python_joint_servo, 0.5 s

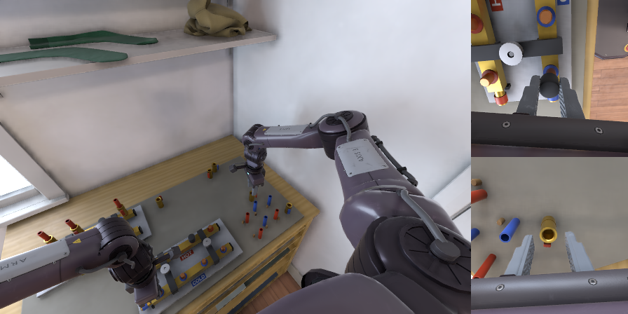R joints 83 51 -115 66 -60 8 36, 526 -420 90, 0 0 -100, 95 -31 0, 40. L joints 84 18 -115 100 -65 -10 -110, 393 46 100, 0 1 -100, -98 17 0, 23. Torso joints 856. Base. Camera 126 -50 764, 61 -42 -67, -57 -82 0
right.servo_j([1.449, 0.890, -2.004, 1.148, -1.052, 0.133, 0.626])
right.gripper.move(0.040)
left.servo_j([1.468, 0.323, -2.002, 1.741, -1.130, -0.181, -1.914])
left.gripper.move(0.023)
torso.move(0.856)
base.move(0.000, 0.000, 0.000)

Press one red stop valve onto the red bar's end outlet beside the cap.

right.servo_j([1.353, 0.835, -2.006, 1.059, -0.969, 0.139, 0.603])
left.servo_j([1.435, 0.318, -2.021, 1.709, -1.095, -0.196, -1.943])
left.gripper.move(0.000)
